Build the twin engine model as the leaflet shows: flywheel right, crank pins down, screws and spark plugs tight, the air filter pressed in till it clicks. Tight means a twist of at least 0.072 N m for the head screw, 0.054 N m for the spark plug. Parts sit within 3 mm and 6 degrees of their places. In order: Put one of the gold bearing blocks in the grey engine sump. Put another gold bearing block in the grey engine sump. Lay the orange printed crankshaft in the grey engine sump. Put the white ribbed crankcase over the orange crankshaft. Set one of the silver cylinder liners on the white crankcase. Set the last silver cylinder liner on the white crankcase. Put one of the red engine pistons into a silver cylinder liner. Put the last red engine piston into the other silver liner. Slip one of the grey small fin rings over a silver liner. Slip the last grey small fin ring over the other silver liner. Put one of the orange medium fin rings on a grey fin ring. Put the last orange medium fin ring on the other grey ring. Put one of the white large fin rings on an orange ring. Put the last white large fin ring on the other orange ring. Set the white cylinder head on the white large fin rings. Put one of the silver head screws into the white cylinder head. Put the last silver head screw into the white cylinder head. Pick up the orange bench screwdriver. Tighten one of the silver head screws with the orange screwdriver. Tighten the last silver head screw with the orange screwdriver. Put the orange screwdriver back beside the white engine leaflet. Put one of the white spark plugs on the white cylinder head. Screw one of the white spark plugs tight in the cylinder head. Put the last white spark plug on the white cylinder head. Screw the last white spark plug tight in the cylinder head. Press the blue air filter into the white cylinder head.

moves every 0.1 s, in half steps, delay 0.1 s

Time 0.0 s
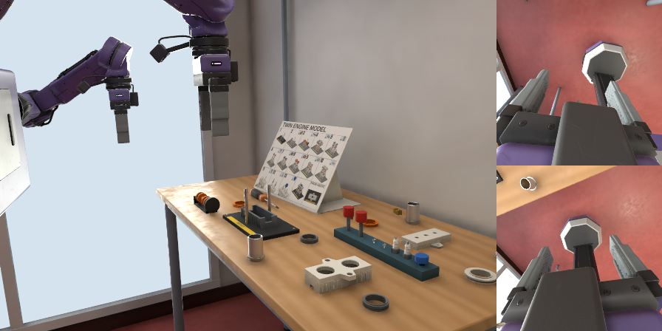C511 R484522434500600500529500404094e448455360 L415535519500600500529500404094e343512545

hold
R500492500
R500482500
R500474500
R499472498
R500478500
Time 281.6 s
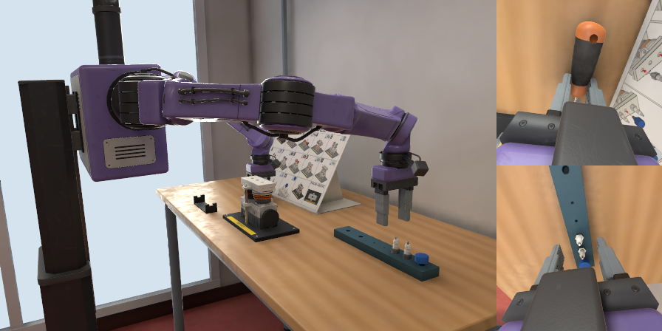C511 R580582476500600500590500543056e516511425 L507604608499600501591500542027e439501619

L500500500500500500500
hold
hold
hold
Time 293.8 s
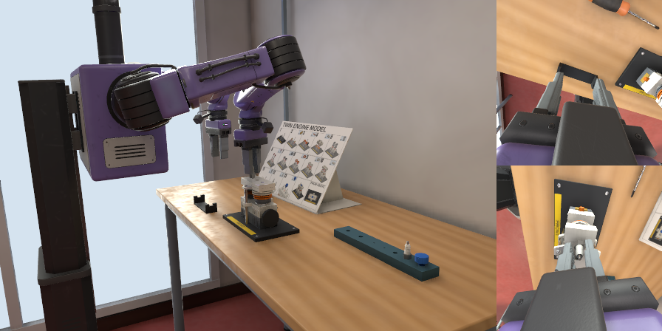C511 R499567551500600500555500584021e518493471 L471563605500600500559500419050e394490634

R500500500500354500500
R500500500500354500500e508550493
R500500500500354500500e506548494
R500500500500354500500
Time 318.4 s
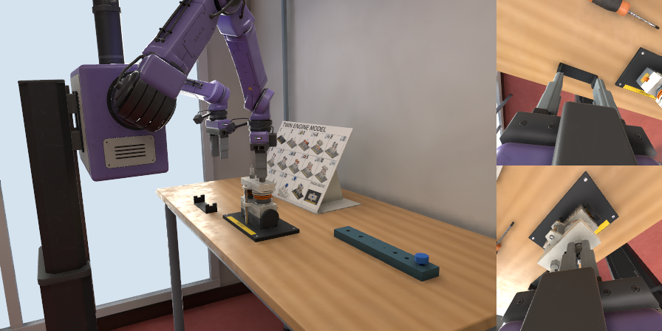C511 R506567537500600500466500406011e483451484 L471563605500600500559501419050e394490634

R499502503500646500500e461496529
R498502501500638500500e474498519
R498502501500598500500
R498502501500554500500
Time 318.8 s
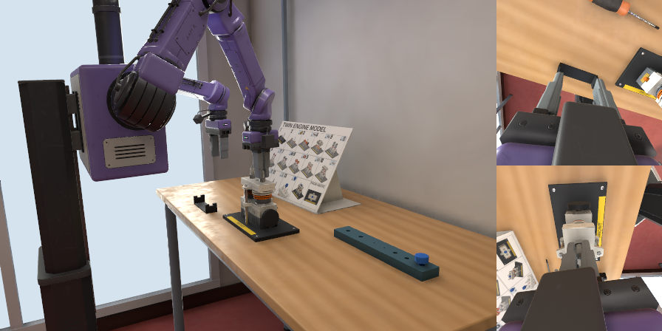C511 R507567537500600500408500461011e477450488 L471563605500600500559501419050e394490634

hold
hold
hold
hold
R500500500500500500500
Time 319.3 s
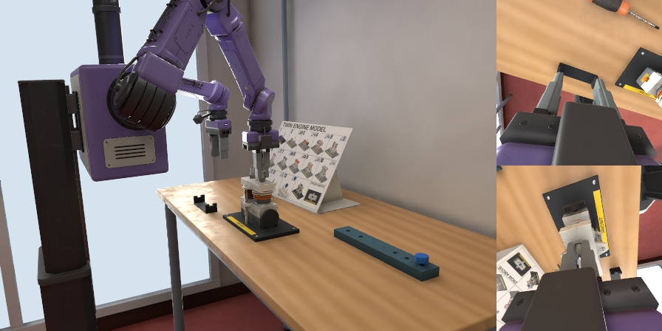C511 R507567537500600500406500466011e476450489 L471563605500600500559500419050e394490634

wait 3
R498500501500494500510
R498502501500482500500
R497502499500442500500
R499500498500400500500
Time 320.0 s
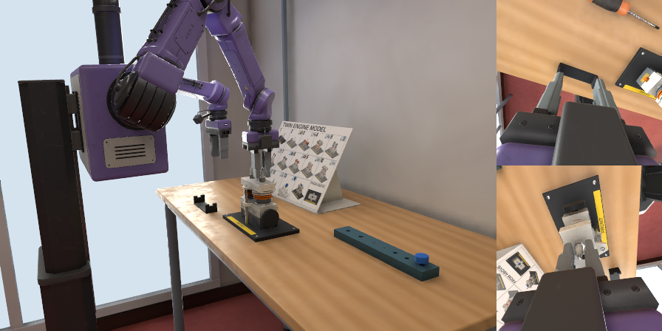C511 R506567537500600500408500461021e477450488 L471563605500600500559500419050e394490634

R499500498500370500500e558510460
R501500497500358500500
R502500499500356500500
R502500499500354500500
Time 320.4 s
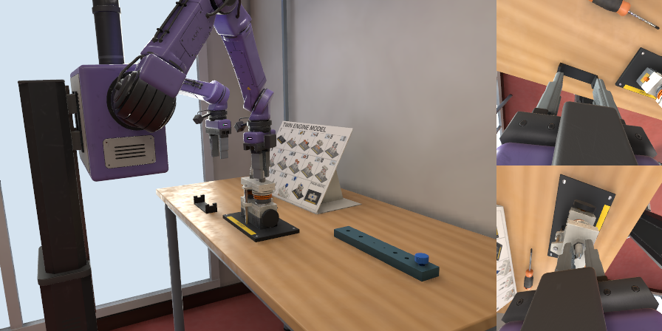C511 R506567537500600500458500409021e487452481 L471563605500600500559500419050e394490634

R500500500500354500500e568530454
R500500500500354500500
R502500499500356500500
R502500499500356500500e560546456
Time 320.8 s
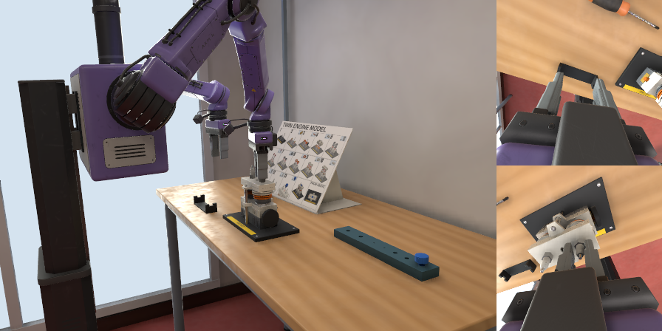C511 R506567537500600500541500409021e498457473 L471563605500600500559500419050e394490634

R502500499500354500500
R500500500500354500500
R502500499500354500500e551554464
R500500500500354500500
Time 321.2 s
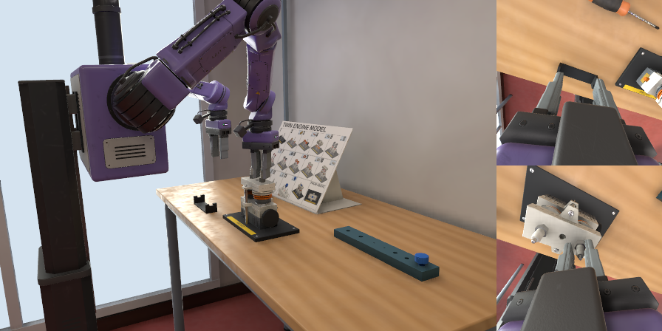C511 R506567537500600500596500471021e507466467 L471563605500600500559500419050e394490634

R502500499500354500500e544558468
R502500499500354500500
R502502499500356500500e533556474
R500500500500356500500
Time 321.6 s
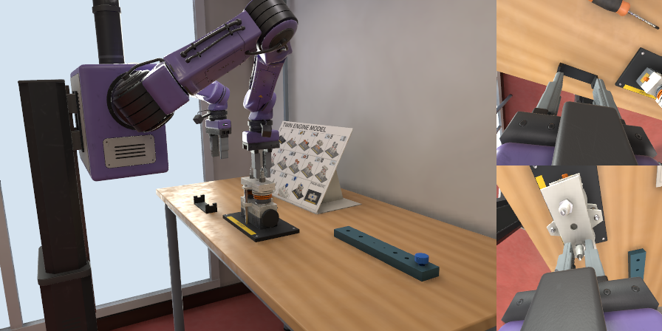C511 R507567536499600500584500554021e514475461 L471563605500600500559500419050e394490634

R498500501500354500500e526556481
R501500502500354500500
R501502502500354500500
R501500502500354500500e519550485
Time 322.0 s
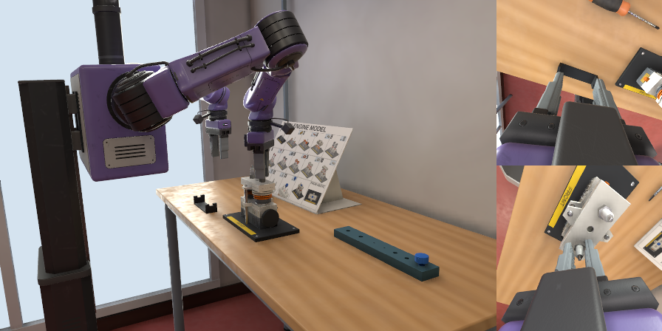C511 R507567537500600500515501599021e518484459 L471563605500600500559500419050e394490634

R498500501502354499500
R498500501502354499500e515554487
R499502498500354500500
R499500498500354500500
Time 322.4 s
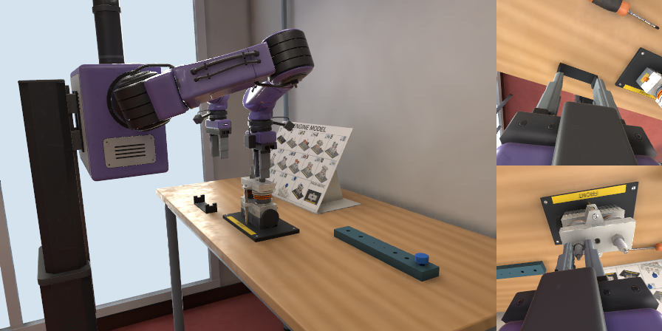C511 R506567537500600500428500569021e520492456 L471563605500600500559500419050e394490634

R500500500500354500500e508546491
R500500500500354500500
R500502500500354500500e506548494
R500500500500362500500
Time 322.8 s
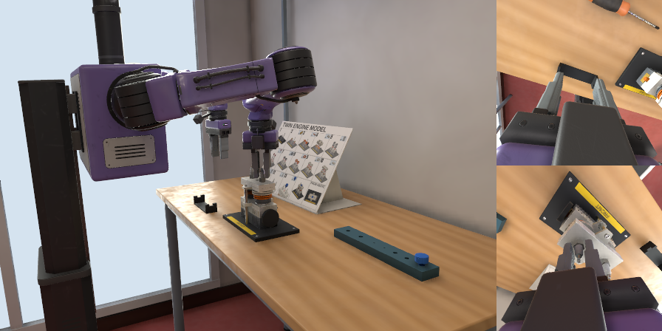C511 R506567537500600500400500501021e521500455 L471563605500600500559500419050e394490634

R500500500500402500500
R500500500500446500500
hold
hold
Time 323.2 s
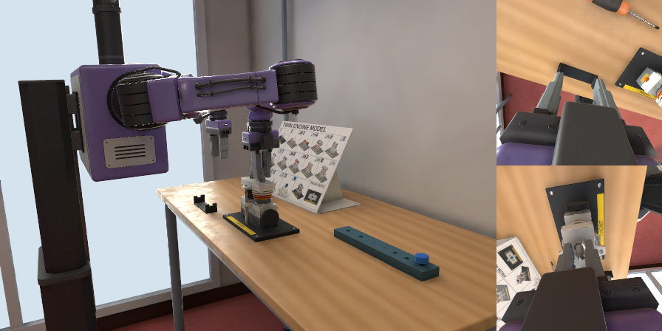C511 R506567537500600500414500449021e522503455 L471563605500600500559500419050e394490634

hold
hold
R499500498500506500480
R499500498500516500500e500502500
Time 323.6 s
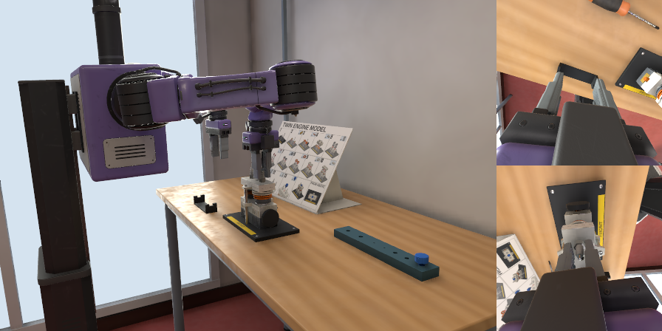C511 R506567537500600500413500450011e522503455 L471563605500600500559500419050e394490634

R500502500500556500500
R500502500498598501500e499480505
R500502500500630500500
R500502500500642500500
